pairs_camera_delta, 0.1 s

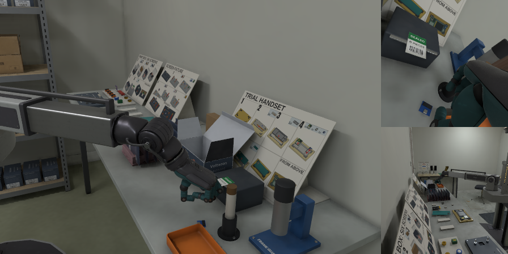R 28 204 822, 0 94 34, 100 1 -3, 15, tips 17 24 104, 17 71 105, 7 37 86, -9 31 78, -18 32 70. Base. Camera 1345, 2 -94 -35

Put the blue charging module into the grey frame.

position x=+0 y=+2 z=+0 rotation rx=+0.0 ry=-0.5 rz=-0.2 grip=+1 index index_x=-1 index_y=+0 index_z=+0 middle middle_x=+0 middle_y=+0 middle_z=+0 ring ring_x=+0 ring_y=+0 ring_z=-1 little little_x=+0 little_y=+0 little_z=+1
